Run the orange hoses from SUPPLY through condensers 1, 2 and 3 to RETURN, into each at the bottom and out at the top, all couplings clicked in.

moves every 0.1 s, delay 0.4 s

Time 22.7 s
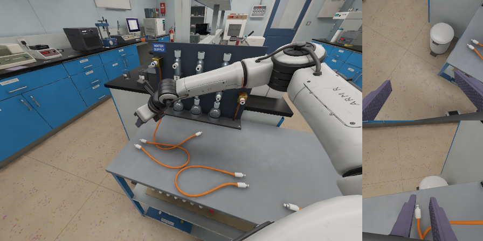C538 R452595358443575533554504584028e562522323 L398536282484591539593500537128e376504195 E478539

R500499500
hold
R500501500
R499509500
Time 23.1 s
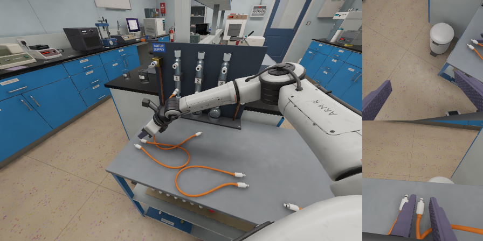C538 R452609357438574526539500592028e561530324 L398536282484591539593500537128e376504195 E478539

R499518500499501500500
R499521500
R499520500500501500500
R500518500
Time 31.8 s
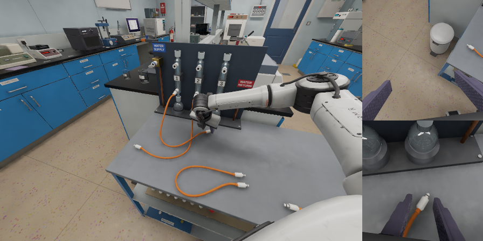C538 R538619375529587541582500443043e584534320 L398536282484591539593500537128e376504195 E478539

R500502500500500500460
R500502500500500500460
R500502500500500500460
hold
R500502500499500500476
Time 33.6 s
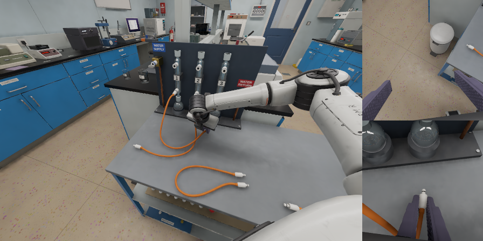C538 R532612369528586542583501444015e582531320 L398535282484591539593500537128e376504195 E478539

R463447508509496508500
R463447509509496508500
R461449510509496508500
R458452513509496509500
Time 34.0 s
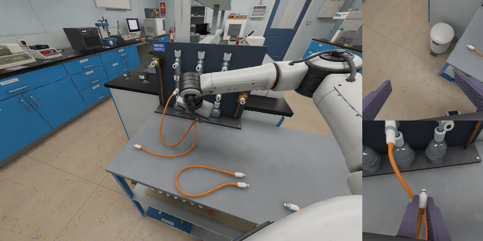C538 R518589365520584551584512447015e578522320 L398535282484591539593500537128e376504195 E478539

R454457518510496510500e477485499
R452464522510496510500
R449472527509496510500
R447481532508496510500
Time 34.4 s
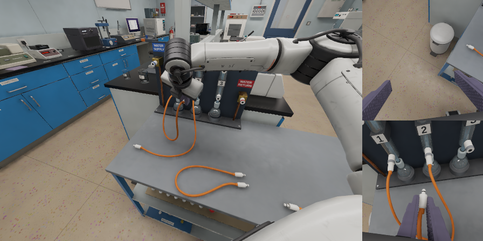C538 R502566369507578562585528455015e572514320 L398535282484591539593500537128e376504195 E478539

R446488536508497510500
R449492538508497509500
R462495541508497508500
R478497543506498507500
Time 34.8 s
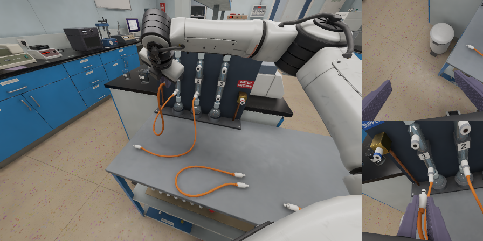C538 R481551378493569572582545464015e560510320 L398536282484591539593500537128e376504195 E478539

R494499541504498506500
R503501533
R506501520
R502501507501500501500
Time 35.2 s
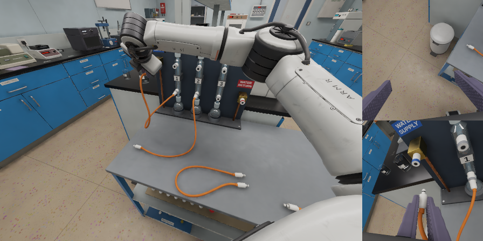C538 R460546394482560578576559473015e544514319 L398536282484591539593500537128e376504195 E478539

hold
hold
hold
hold
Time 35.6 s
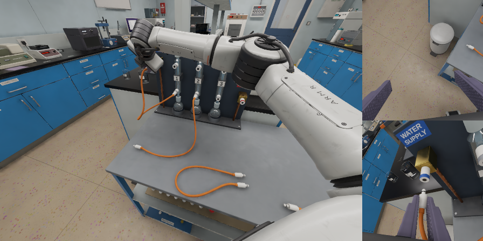C538 R459546408477556580573564476015e540517320 L398536282484591539593500537128e376504195 E478539

hold
R503497504
R506495508
R505495509
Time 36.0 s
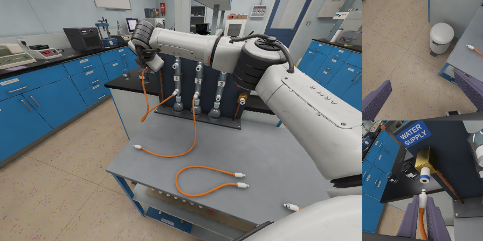C538 R459546408477555580573564477015e541518320 L398536282484591539593500537128e376504195 E478539

R504498509
R503500510
R503500511
R503500507501501500500
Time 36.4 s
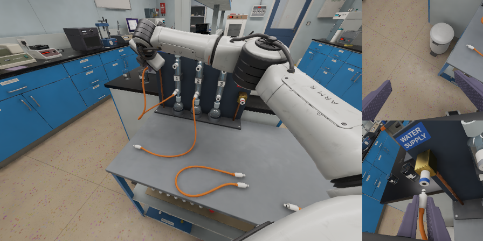C538 R460545410477555580573564476015e541518320 L398536282484591539593500537128e376504195 E478539

hold
hold
hold
hold
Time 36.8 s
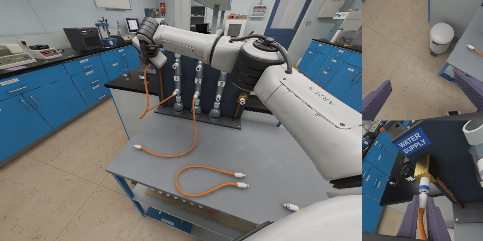C538 R461545414477556579573564476015e539518320 L398536282484591539593500537128e376504195 E478539

hold
R504500509
R505500513
R506500516502501499500
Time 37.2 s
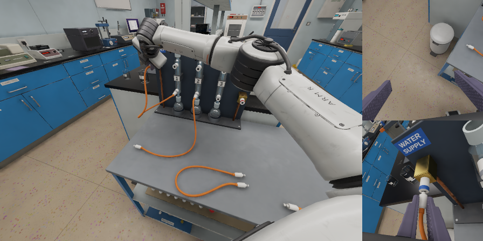C538 R461545414477556580573564476015e539518320 L398536282484591539593500537128e376504195 E478539

R507500517503502499500
R507500518
hold
hold
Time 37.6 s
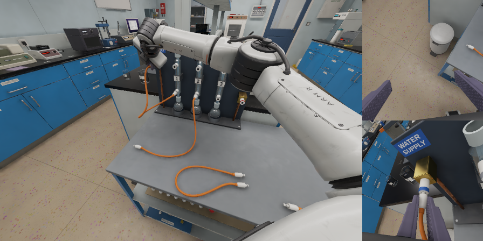C538 R462545415477556580573564476015e539519320 L398536282484591539593500537128e376504195 E478539

hold
R508500520
R509500523
hold
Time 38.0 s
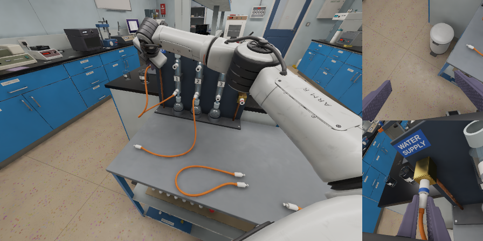C538 R462545416478556580573563475015e537519320 L398536282484591539593500537128e376504196 E478539

hold
hold
R504500510502501500500
R501500501500500500521
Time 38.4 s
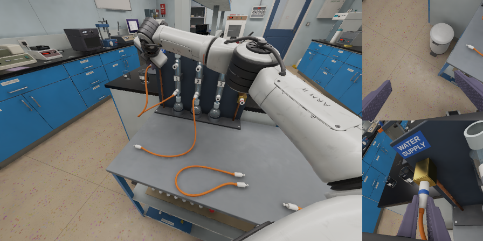C538 R462545417478556580573563475015e536519320 L398536282484590540593500537128e376505196 E478539

R501500499
hold
hold
hold
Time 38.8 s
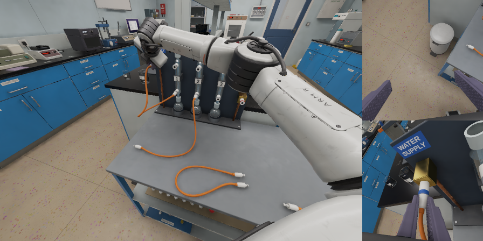C538 R462545416478557579574563475015e537519319 L398536282484591539593500537128e376504195 E478539

hold
R500499497
R500494486
R501488472
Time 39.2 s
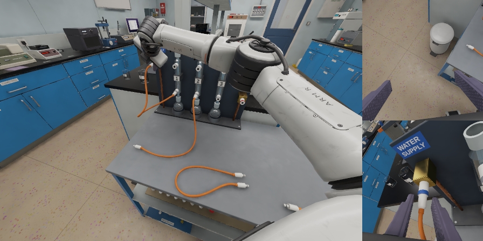C538 R462545416478557579573563475036e538518319 L398536282484591539593500537128e376504195 E478539

R501484456499496498500
R499484444499492496500
R496489438498486494500
R493496435497480491500
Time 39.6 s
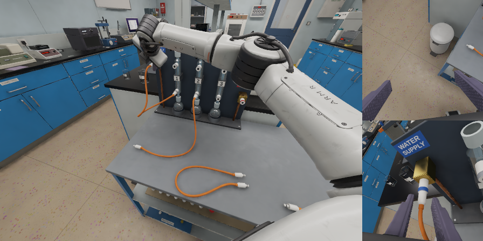C538 R462543412478556580573563476036e540517320 L398536282484591539593500537128e376504195 E478539

R492500435498477490500
R491501434499476490500
R490504434500475489500
R489510436501473487500
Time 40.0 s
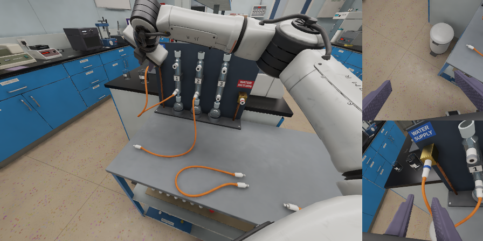C538 R461537387470559575581558487036e552511320 L398536282484591539593500537128e376504195 E478539

R488524444502470486500e509502500
R487538453504467486500e508510503
R487553471505467487500e506523508
R488561489506470489500e504530510
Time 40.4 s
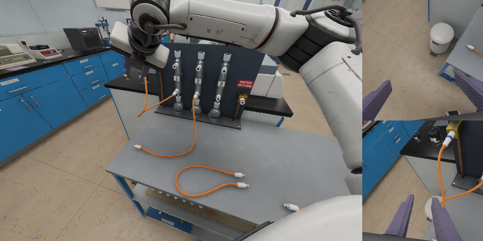C538 R458538359455565561588544518036e562508319 L398536282484591539593500537128e376504195 E478539

R489564502506473491500e502532509
R491564508507475493500e500531507
R492563510508477494500
R492562510508478495500
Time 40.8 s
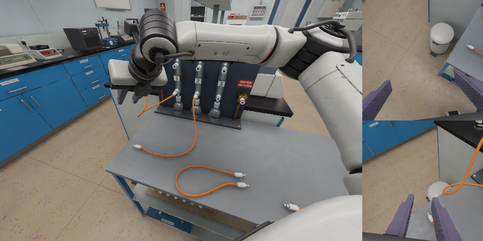C538 R452557343444571542576524560036e565512320 L398536282484591539593500537128e376504195 E478539

R493559508507482496500
R496553506506486497500
R499543503504490498500
R500534501502494499500
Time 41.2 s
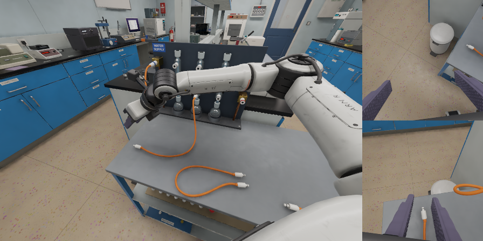C538 R448584346439574528550509586036e565526323 L398535282484591539593500537128e376504195 E478539

R500519500
R500506500501500500500
hold
hold
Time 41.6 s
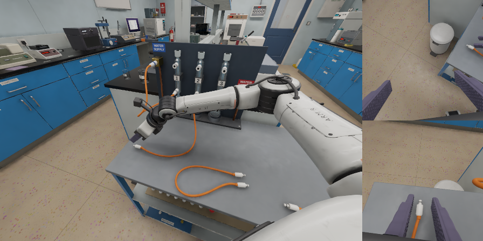C538 R447606348437575521533501594036e562538324 L398535282484591539593500537128e376504195 E478539

R499509500500499500500
R498518499
R498521498499499500500
R499519499
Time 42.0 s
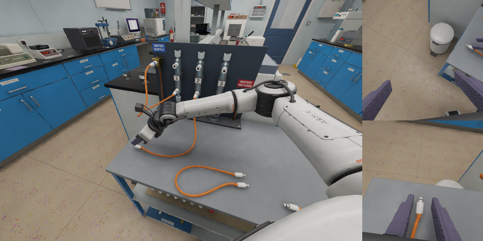C538 R447609348437574522532500595036e562540324 L398535282484591539593500537128e376504195 E478539

R500518500
R500516500
R500510500
R500503500500500500464
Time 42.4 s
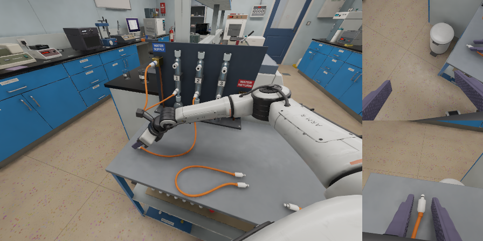C538 R446616348436574520531500595036e561543324 L398535282484591539593500537128e376504195 E478539

hold
hold
hold
hold
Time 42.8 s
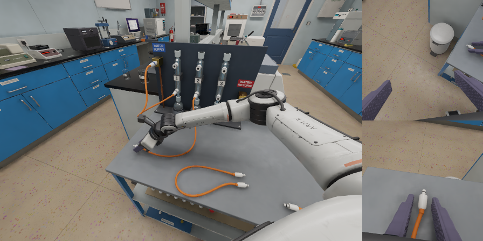C538 R446621348436574520531500595036e560547324 L398535282484591539593500537128e376504195 E478539

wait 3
R499499499
R500486499
R501469500500502500500
R504452502499508500500
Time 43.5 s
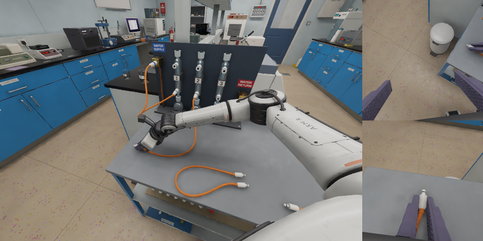C538 R446621348436574520531500595015e560547324 L398535282484591539593500537128e376504195 E478539

R507443503497514501500e509469500 Le500499500
R511439505496520502500
R513438505495525503500
R514438505495527503500
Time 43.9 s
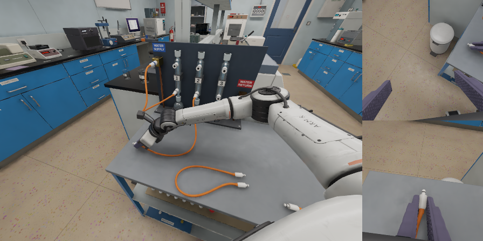C538 R446615348436574521532500595015e561544324 L398535282484591539593500537128e376504195 E478539

R515439506495527504500
R517440509496528505500
R520442514496529505500
R524447522497531505500e494469492
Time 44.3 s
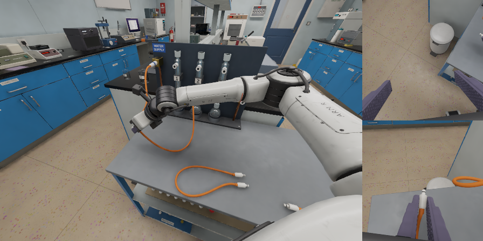C538 R451589349442574534557507582015e564531324 L398536282484591539593500537128e376504195 E478539

R528455531497532506500
R533467540498532507500
R536479547499530507500
R536488551501528506500
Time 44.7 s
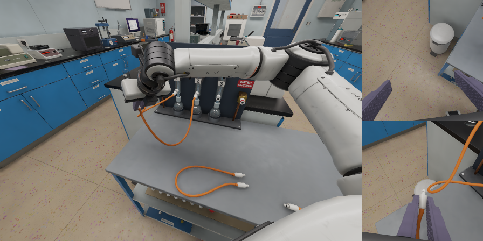C538 R459563353455573551585516550015e564518322 L398536282484591539593500537128e376504195 E478539

R534492551501525505500
R528495547501519504500
R522497543501514503500
R516499537502510502500
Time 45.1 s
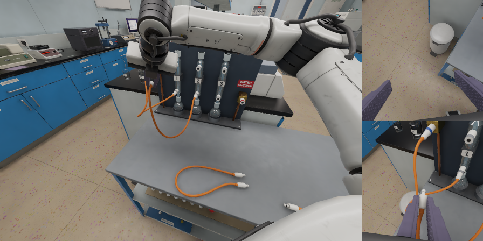C538 R472547370476572565596527506015e562510320 L398536282484591539593500537128e376504195 E478539

R511500530501506501500
R505500517501503500500
hold
hold
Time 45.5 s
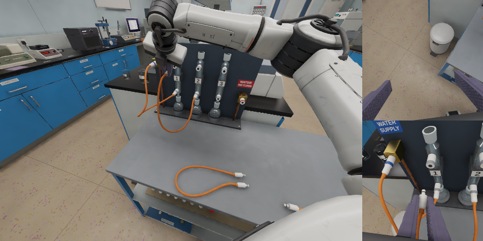C538 R485545391493571570591533476015e560511320 L398536282484591539593500537128e376504195 E478539

hold
hold
R500500500
hold
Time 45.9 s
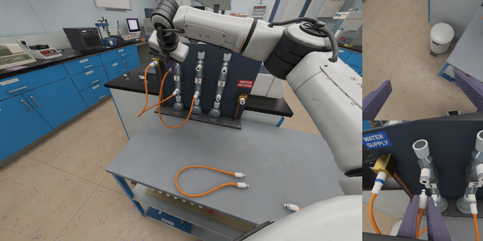C538 R488545399497570571590534471015e557512320 L398536282484591539593500537128e376504195 E478539

R501499501
R502497505
R503495508
R503496509
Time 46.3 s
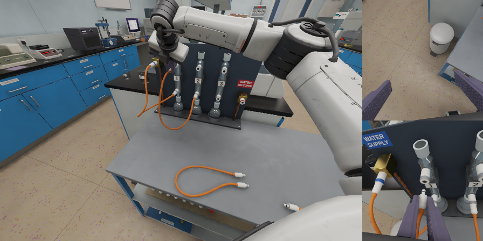C538 R488545399496570571590534471015e558512320 L398536282484591539593500537128e376504195 E478539

R503498509
R503500509
R502501509
R503500510501501500500
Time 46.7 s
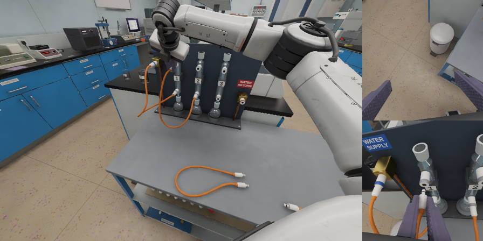C538 R489544401497570571590534471015e557512320 L398536282484591539593500537128e376504195 E478539

R504500513
R505500515
R506500517503501500500
R505500516
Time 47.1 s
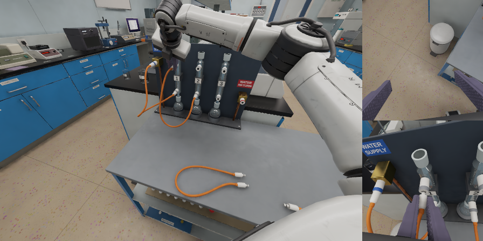C538 R490544404496570571590534471015e556512320 L398536282484591539593500537128e376504195 E478539

hold
hold
hold
R502500507502500500500
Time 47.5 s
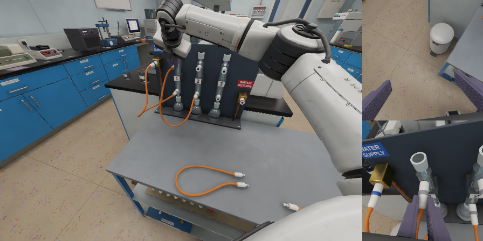C538 R491544407497571570589534470015e555513321 L398535282484591539593500537128e376504196 E478539

R500500500500500500521
R500500499
R500500499
hold
hold
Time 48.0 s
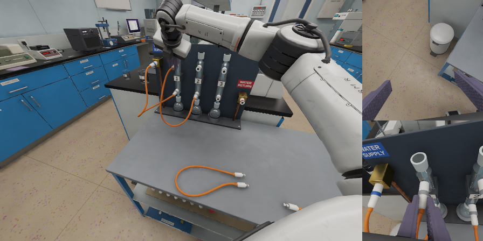C538 R491544407497571570590533470015e555513321 L398536282484591539593500537128e376504195 E478539

hold
R500499498500500500493
R499493488
R498486475
R502481460499503500500
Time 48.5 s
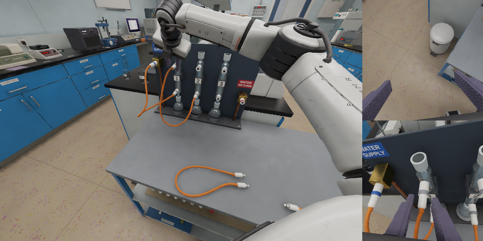C538 R491543406497571570589533470036e555512320 L398536282484591539593500537128e376504195 E478539

R507481450499506499500
R517488446499510497500
R525497444498514496500
R529501445497517496500e506478488
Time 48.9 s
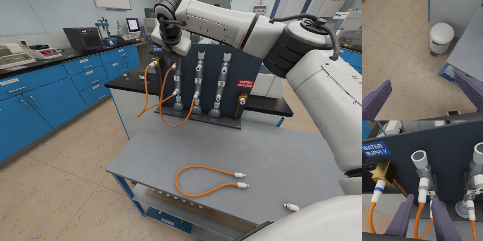C538 R490540401497571571589534470036e557510320 L398536282484591539593500537128e376504195 E478539

R530502445496518496500e504466481
R532504445496518496500e503461475
R533507446496518496500e502460471
R534514448496519496500e499463469
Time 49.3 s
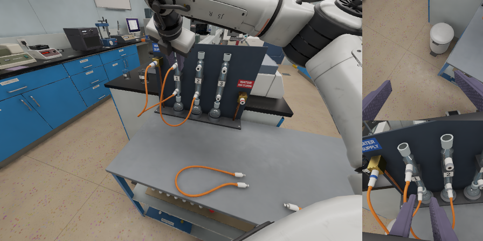C538 R497535378509571570585531458029e563504317 L398536282484591539593500537128e376504195 E478539

R535520451495520496500e497468470
R536527456495520496500e499482482
R536533460495520497500e502496496
R536540466495519497500e503506506
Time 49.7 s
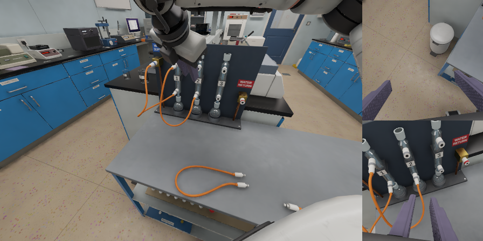C538 R510537355530573562573524436029e565489307 L398536282484591539593500537128e376504195 E478539

R535544472495518498500e504511511
R533546475495518498500e504514514
R533547477495518498500e505517515
R532549478495517499500e508523518
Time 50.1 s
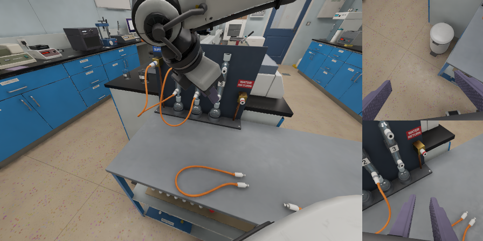C538 R526548335549574547553517417029e565480299 L398536282484591539593500537128e376504195 E478539

R532549479495517499500e512527520
R531549479495516499500
R529549480496516500500
R522548484497513500500e512534517
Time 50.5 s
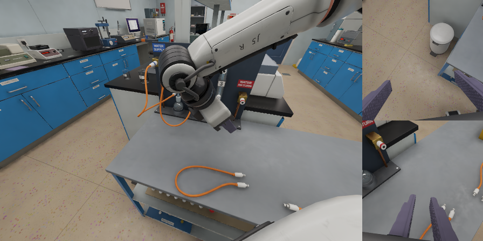C538 R541568324562574527529510405029e567486304 L398536282484591539593500537128e376504195 E478539

R515546490497510500500e510538517
R508540495498507501500e509538514
R502531498499504501500e505531511
R500517500
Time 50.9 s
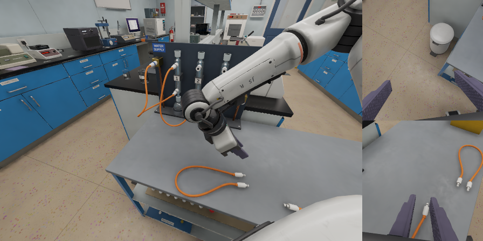C538 R555590315567574505505503400029e572498312 L398536282484591539593500537128e376504195 E478539

hold
hold
R500500500
R500502500
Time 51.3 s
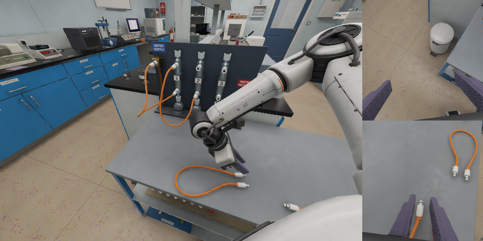C538 R559607312567574495493500400029e575514319 L398536282484591539593500537128e376504195 E478539

R499510500
R499518501e497516505
R500521500500501500500e500523505
R500520500e500520504
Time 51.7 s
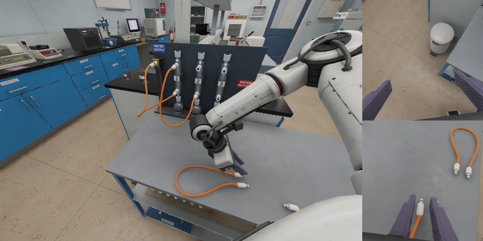C538 R559609312567574495493500400029e575515319 L398536282484591539593500537128e376504195 E478539

R500518500
R500516500
R500510500
R499503500500500500471
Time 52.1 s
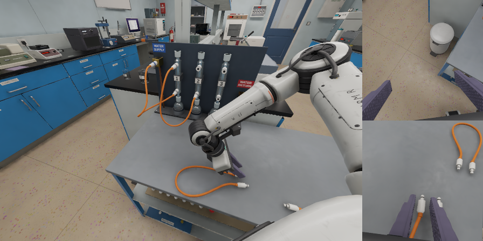C538 R559615312567574495492500400029e574521321 L398536282484591539593500537128e376504195 E478539

hold
hold
hold
hold
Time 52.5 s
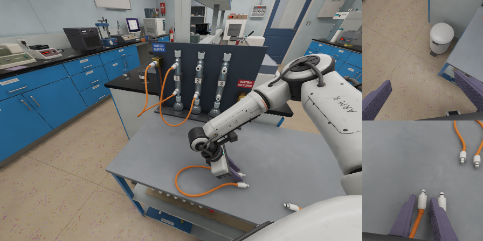C538 R559621312567574495492500400029e573526322 L398535282484591539593500537128e376504195 E478539

hold
R500499501
R500488502500499501500
R499473505500497501500
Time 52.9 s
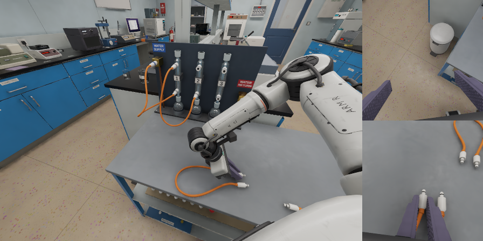C538 R559621312567574495492500400016e573526322 L398536282484591539593500537128e376504195 E478539

R495462515500490500500
R491459528500482499500
R487464540500474499500
R485470549500469499500e499479494
R484472552501467500500e503480492
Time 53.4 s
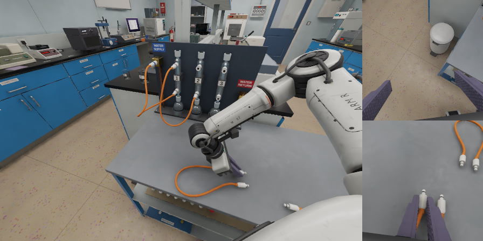C538 R558616313566575496494500400016e575522321 L398535282484591539593500537128e376504195 E478539

R484472552501467500500e511481490
R484473551500466500500e518485488
R484473551500466500500e524491487
R485474552501468500500e532503489
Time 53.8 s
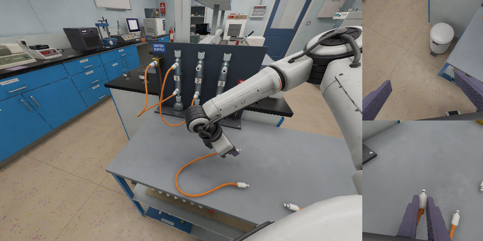C538 R553600329564575520530499405016e575512318 L398536282484591539593500537128e376504195 E478539

R487477551501470500500e534514491
R495484548501475500500e533518491
R501489543501481500500
R505494536500487500500
